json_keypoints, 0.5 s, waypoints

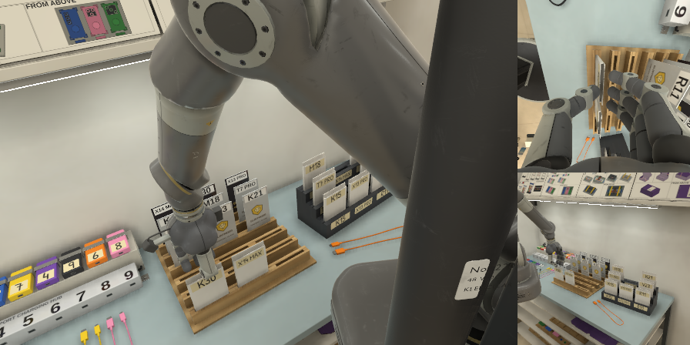R 331 432 176, 15 8 -99, 87 47 17, 13, tips 0 -19 176, 30 17 178, 0 17 178, -30 17 178. Camera -204 263 735, 85 2 -53, -5 -99 -11
{"arm": {"points": [313.2, 422.4, 294.5, 317.0, 424.7, 173.5, 345.1, 440.0, 179.0], "thumb": [0.0, -19.0, 176.1], "index": [30.3, 16.8, 178.1], "middle": [0.0, 16.9, 178.4], "ring": [-30.3, 16.7, 178.3]}}

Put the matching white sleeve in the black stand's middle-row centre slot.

{"arm": {"points": [313.9, 423.2, 252.4, 317.6, 425.2, 131.4, 345.9, 440.6, 136.9], "thumb": [0.0, -18.7, 176.0], "index": [30.3, 16.9, 178.1], "middle": [0.0, 17.0, 178.3], "ring": [-30.3, 16.8, 178.3]}}
